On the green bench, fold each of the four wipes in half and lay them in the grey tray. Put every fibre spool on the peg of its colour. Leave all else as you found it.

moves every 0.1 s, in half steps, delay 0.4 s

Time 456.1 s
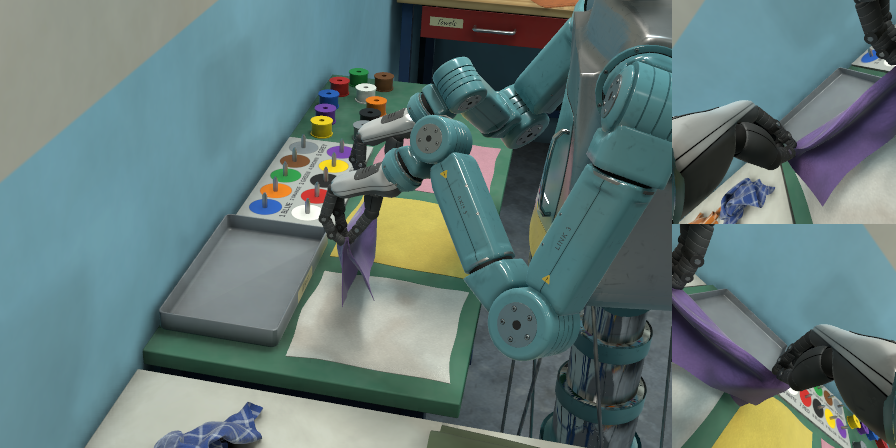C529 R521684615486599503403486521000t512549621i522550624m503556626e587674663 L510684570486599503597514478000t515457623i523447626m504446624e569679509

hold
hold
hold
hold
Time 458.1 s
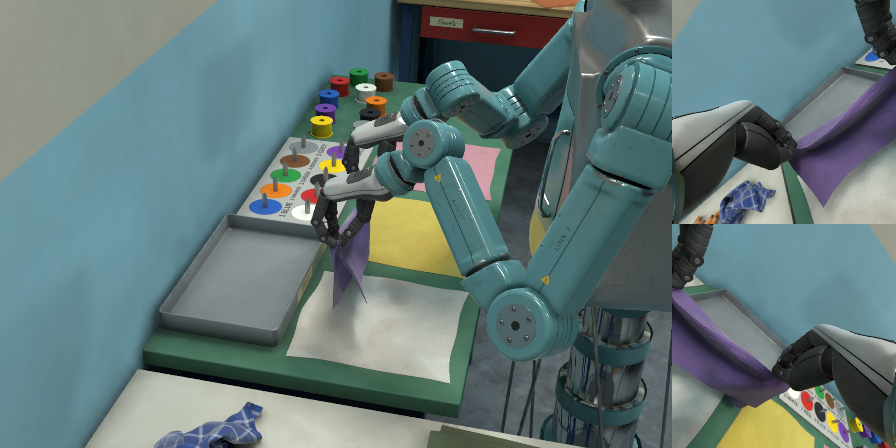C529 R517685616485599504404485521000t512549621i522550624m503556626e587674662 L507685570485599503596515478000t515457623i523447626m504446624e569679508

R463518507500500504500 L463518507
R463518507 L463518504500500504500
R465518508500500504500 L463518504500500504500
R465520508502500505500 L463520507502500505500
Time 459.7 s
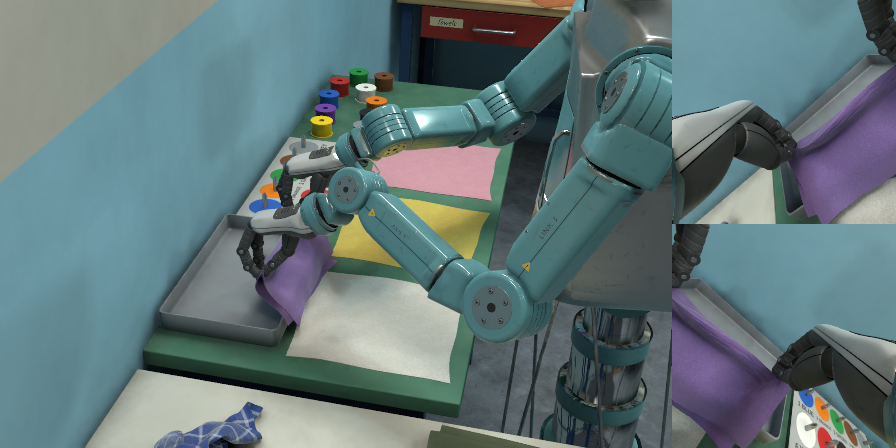C529 R488703622475597506406475522000t512549621i522550624m503556626e581671660 L477703575475597505594525478000t515457623i523447626m504446624e561676514

R467522509 L467522509
R467524509 L467524509
R468524507 L467524509
R470520508 L471520506
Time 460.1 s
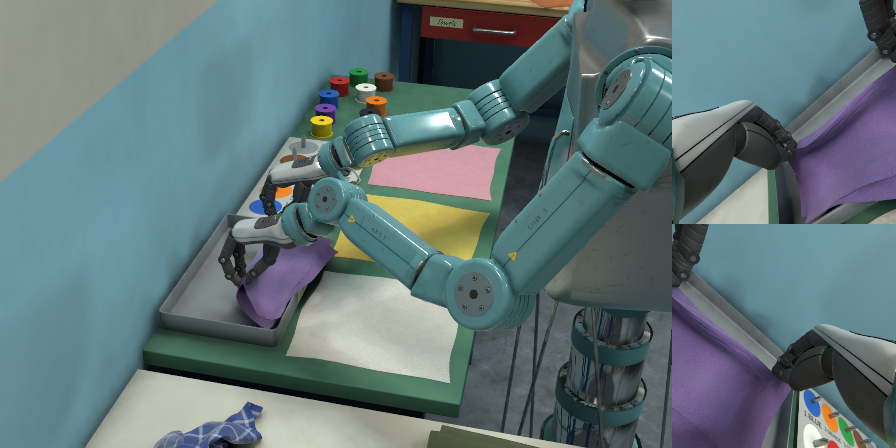C529 R481708624476597505406475522000t512549621i522550624m503556626e577670657 L470708577475597506594526478000t515457623i523447626m504446624e556673515

R472518507 L475518506
R478516505 L478516505
R480512504 L480512504
R485510504 L485508504
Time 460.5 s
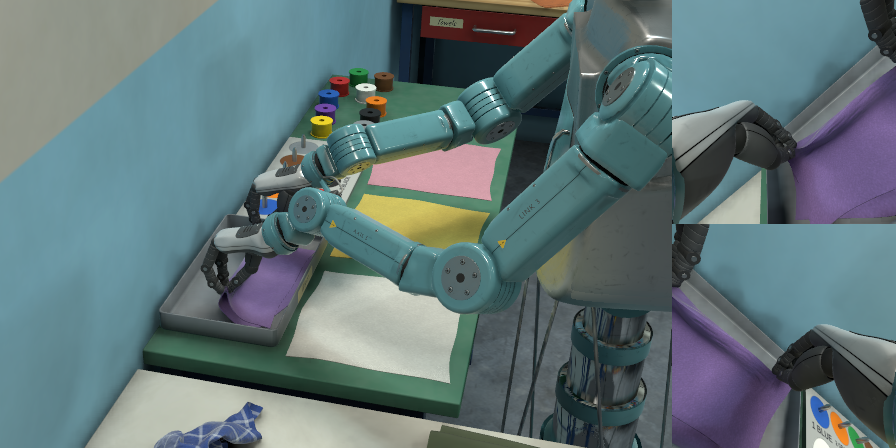C529 R474713625475597505406475522000t512549621i522550624m503556626e573668654 L463713579475597506594526478000t515457623i523447626m504446624e552670520

R489506504 L490506502
L495504502
hold
L500500500
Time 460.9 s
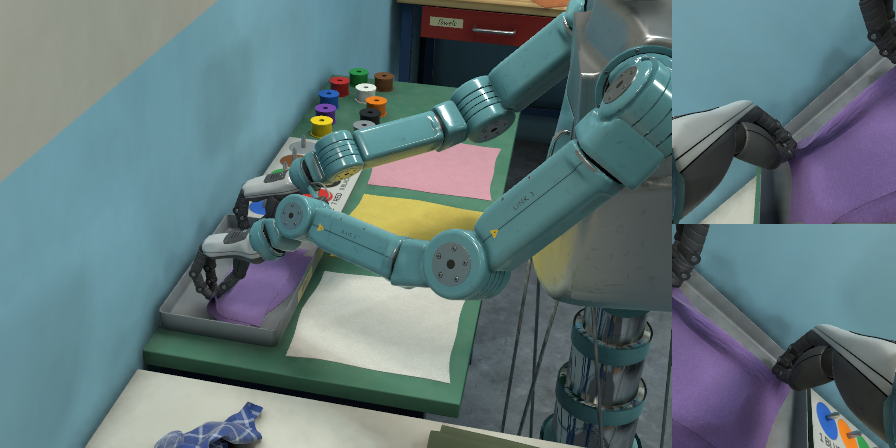C529 R469716626475597505406475522000t512549621i522550624m503556626e570666651 L458716580475597506594526478000t515457623i523447626m504446624e549667524

hold
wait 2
R497504501 L498502499
R496506500 L496506500
R493506501502500501500 L493508501
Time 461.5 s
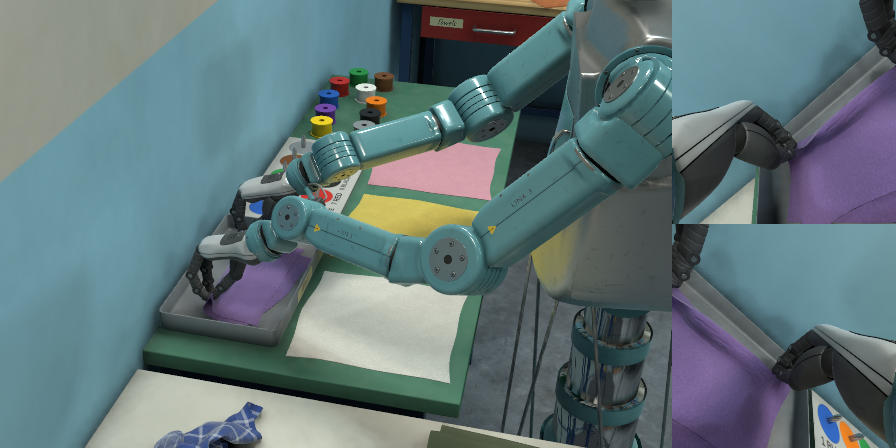C529 R468717627475597505406475522000t512549621i522550624m503556626e569665650 L457717580475597506594526478000t515457623i523447626m504446624e548666525

R491508500 L491508500
R491510500 L491510500
R490510502 L491510500
R490508502 L490508502
R492508503 L492508503
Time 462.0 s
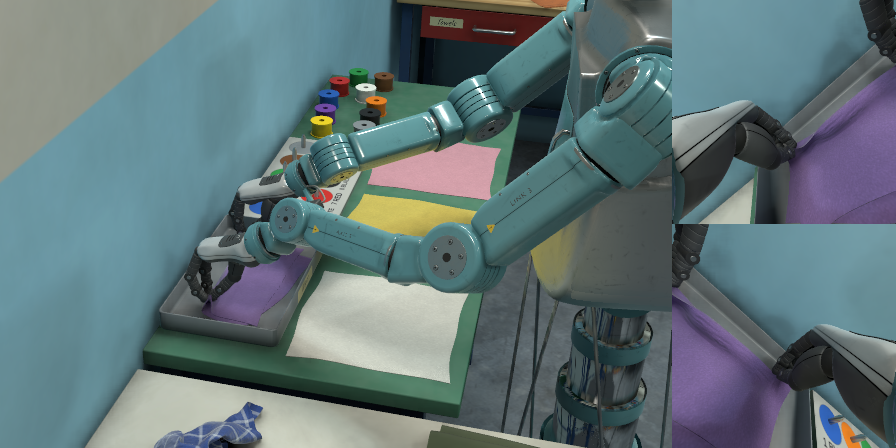C529 R467718627475597506406474522000t512549621i522550624m503556626e568665649 L456718580475597506594526478000t515457623i523447626m504446624e547666526

R493508501 L493508501
R495508502 L494510499498498499500
R496506500
hold
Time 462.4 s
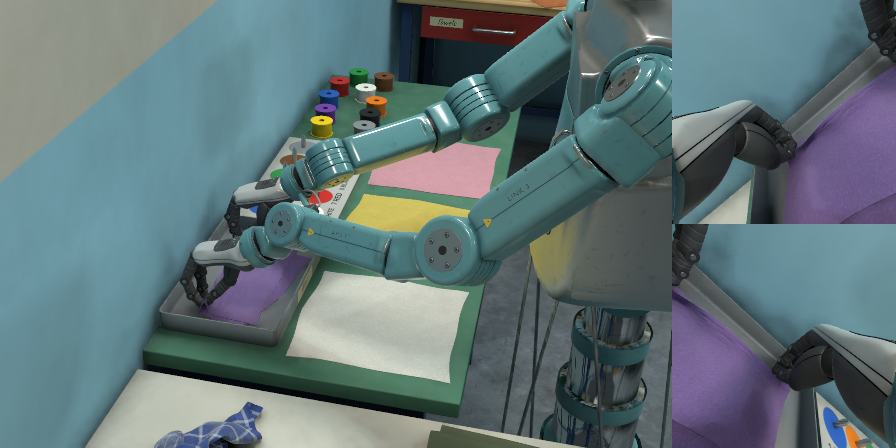C529 R465720627475597506406474522000t512549621i522550624m503556626e566663647 L454720580475597506594526478000t515457623i523448626m504446624e546664528

hold
R500500500
hold
hold
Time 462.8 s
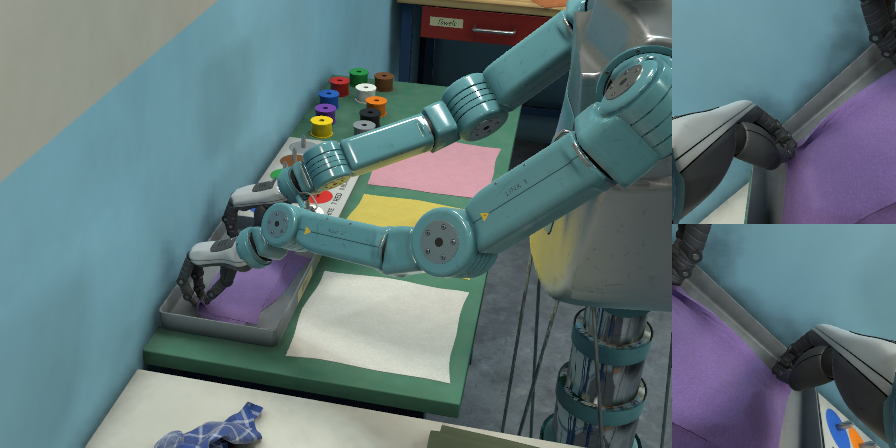C529 R464721627475597506406474522000t512549621i522550624m503556626e565663645 L453720581475597506594526478000t515457623i523448626m504445625e545663531

L500500500500500500500
hold
L498502499
hold
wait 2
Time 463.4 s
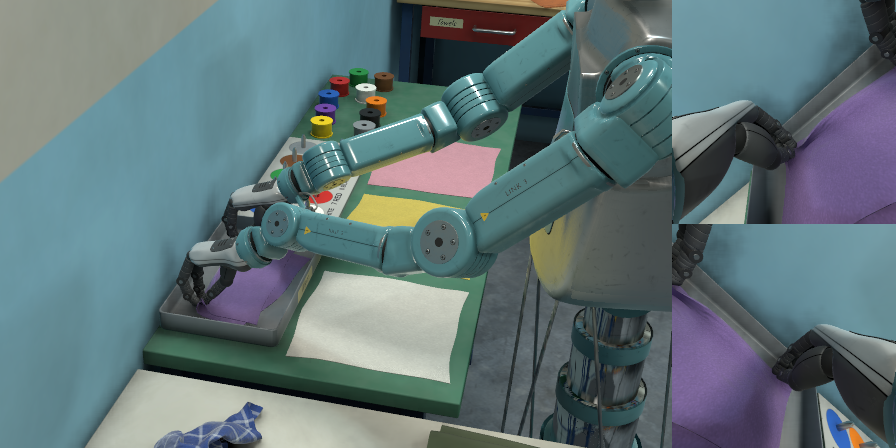C529 R464721627475597506406474522000t512549621i521550624m503556626e565663645 L453720581475597506594526478000t515457623i523448626m504445625e545663530

L500500500
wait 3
Rt505511495i499492496m501491496 Lt502485494i497513494
Rt504502498i499499498m501497497 Lt502494497i497506497m500500499
Rt503488502i500508501m501504499 Lt501506500i499494499m500494500
Rt503481503i501513501m500509499 Lt501514502i499489500m500491501
Rt503481504i500512502 Lt502515502i499489500m500492501
Rt501489502 Lt500509502
